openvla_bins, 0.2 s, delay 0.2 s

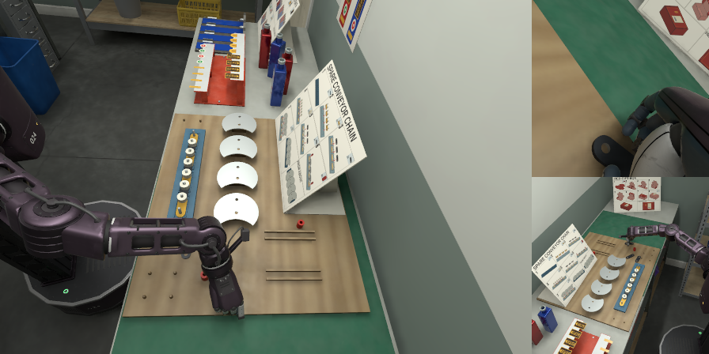R -76 292 642, -6 60 80, 40 75 -53, 20, tips 14 17 90, 14 62 92, 5 37 63, -8 34 56, -18 33 50. Base. Camera 1527, 11 -61 -78

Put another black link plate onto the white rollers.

128 128 128 128 128 128 61 128 131 128 128 126 128 128 128 128 128 128 128 128 128 128 128 128 128
